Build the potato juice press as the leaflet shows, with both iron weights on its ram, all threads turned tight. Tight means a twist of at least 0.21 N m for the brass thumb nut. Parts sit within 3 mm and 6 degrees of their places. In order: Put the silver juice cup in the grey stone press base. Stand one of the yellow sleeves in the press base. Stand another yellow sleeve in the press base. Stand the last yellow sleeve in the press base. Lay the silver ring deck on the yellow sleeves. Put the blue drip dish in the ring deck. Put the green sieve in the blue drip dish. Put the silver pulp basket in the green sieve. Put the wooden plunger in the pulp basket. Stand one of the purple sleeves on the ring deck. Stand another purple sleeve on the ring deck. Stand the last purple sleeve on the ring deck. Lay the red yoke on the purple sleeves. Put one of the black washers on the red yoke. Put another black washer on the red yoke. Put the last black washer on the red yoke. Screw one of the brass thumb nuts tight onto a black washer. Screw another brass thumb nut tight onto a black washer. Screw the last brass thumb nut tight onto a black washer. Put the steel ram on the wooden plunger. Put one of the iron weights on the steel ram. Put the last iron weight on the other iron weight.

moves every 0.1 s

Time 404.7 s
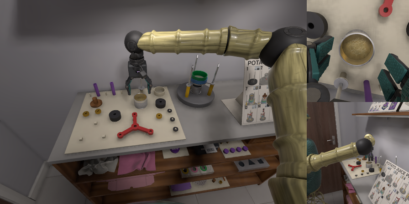C541 R482605388500600500401500487086e596538350 E497541

R502519499
R502523499e502512503
R500521500e501513504
R499519500e500510503
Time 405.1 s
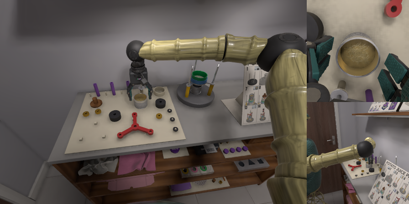C541 R482615388500600500401500487086e596543351 E497541

R499516500e500507502
R500509499
hold
hold
R500500500500500500473
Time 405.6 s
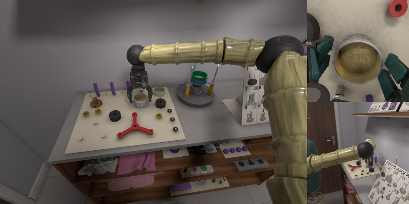C541 R482618388500600500401500487086e596545351 E497541

R500500500
hold
hold
hold
hold
